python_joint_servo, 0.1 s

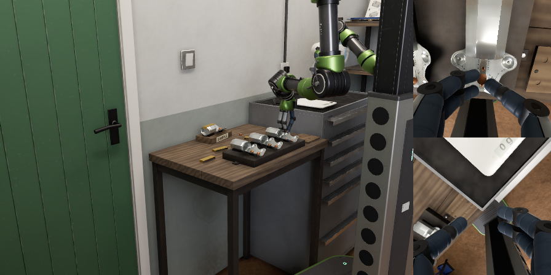R joints 7 -7 132 37 -103 131, 408 -197 285, 0 0 -100, -52 -85 0, 39, tips 0 -29 145, 12 28 146, -12 28 146. L joints -14 -17 107 37 -74 109, 354 88 87, 1 0 -100, 18 -98 0, 6, tips 0 12 145, 12 -12 146, -12 -11 146. Torso joints 825. Base. Camera -891 1354 558, 80 -53 -28, -56 -83 -2
right.servo_j([0.125, -0.120, 2.311, 0.648, -1.803, 2.279])
right.gripper.move(0.039)
right.move_thumb(0.000, -0.029, 0.145)
right.move_index(0.012, 0.028, 0.146)
right.move_middle(-0.012, 0.028, 0.146)
left.servo_j([-0.245, -0.304, 1.875, 0.647, -1.293, 1.904])
left.gripper.move(0.006)
left.move_thumb(0.000, 0.012, 0.145)
left.move_index(0.012, -0.012, 0.146)
left.move_middle(-0.012, -0.011, 0.146)
torso.move(0.825)
base.move(0.000, 0.000, 0.000)

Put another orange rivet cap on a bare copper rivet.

right.move_index(0.012, 0.027, 0.147)
right.move_middle(-0.012, 0.027, 0.146)
left.servo_j([-0.252, -0.305, 1.846, 0.648, -1.262, 1.896])
left.gripper.move(0.004)
left.move_thumb(0.000, 0.011, 0.144)
left.move_index(0.012, -0.009, 0.146)
left.move_middle(-0.012, -0.011, 0.145)
